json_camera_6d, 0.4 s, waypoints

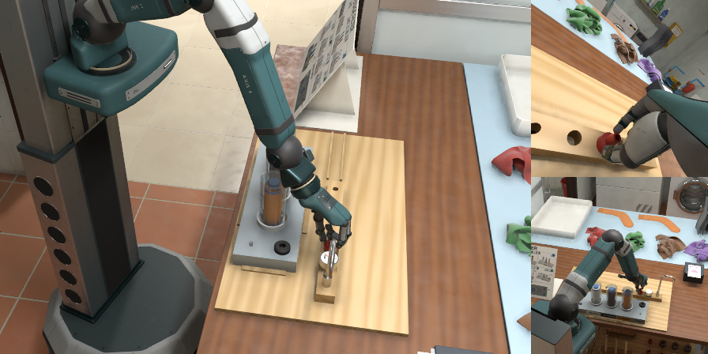R 144 138 1403, 1 77 64, 83 35 -43, 12, tips 16 28 125, 16 66 125, 7 44 74. Base. Camera 1096, 3 -75 -66
{"arm": {"position": [0.144, 0.138, 1.403], "rotation": [0.550, -0.542, 0.635, 0.835, 0.347, -0.427], "gripper": 0.012, "thumb": [0.016, 0.028, 0.125], "index": [0.016, 0.066, 0.125], "middle": [0.007, 0.044, 0.074]}, "base": [0.000, 0.000, 0.000]}

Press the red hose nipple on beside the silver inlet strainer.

{"arm": {"position": [0.144, 0.138, 1.403], "rotation": [0.550, -0.542, 0.635, 0.835, 0.347, -0.427], "gripper": 0.001, "thumb": [0.015, 0.035, 0.125], "index": [0.016, 0.058, 0.126], "middle": [0.006, 0.044, 0.074]}, "base": [0.000, 0.000, 0.000]}
